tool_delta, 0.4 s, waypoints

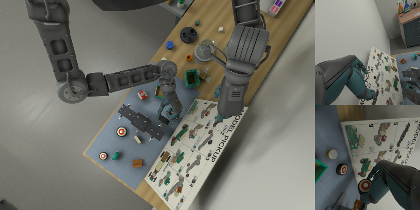R 41 947 104, -46 59 -66, 82 0 -57, 28, tips 14 16 124, 15 74 125, 6 45 63, -10 43 56. L 180 634 105, 0 100 0, 1 0 100, 35, tips 15 -12 124, 15 -81 125, 7 -44 74, -10 -40 66. Base. Camera 1040, 1 99 17, 100 -1 0

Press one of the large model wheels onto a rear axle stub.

R496499505502500501485t503520496i502481495m500500500r500500500 L500500500500500500501t500500500i500500500m500500499r500500500 B500500500
